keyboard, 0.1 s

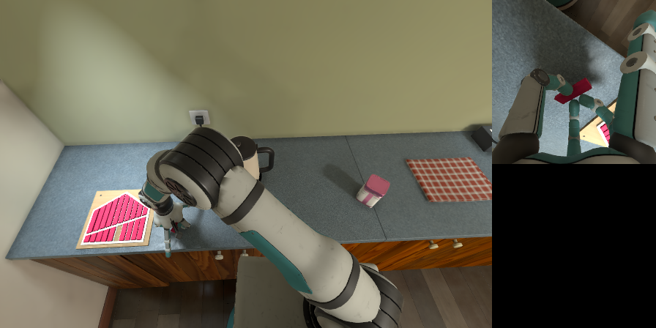R -270 866 341, 1 100 2, -93 0 35, 17, tips 0 -17 133, 110 -36 132, 9 13 133, -9 13 132, -105 -34 136. Base. Camera 905, 0 81 59, 100 0 0

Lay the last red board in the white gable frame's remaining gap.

> a3 f1 x2 B -2 15 -0.1
